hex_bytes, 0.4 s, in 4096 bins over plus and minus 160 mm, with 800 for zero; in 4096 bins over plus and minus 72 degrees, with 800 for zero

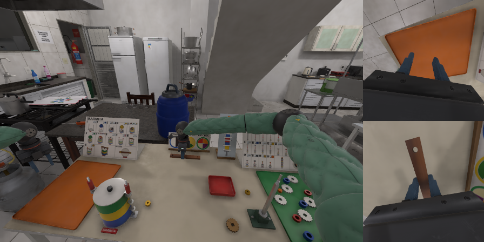R 12 617 703, 1 100 1, 10 -1 99, 25. L -707 533 522, 0 100 -1, 59 0 81, 48. Base. Camera 714, 0 46 89, 100 0 0

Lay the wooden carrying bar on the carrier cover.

B6F486570800800800FED80280480280080080090A800800800
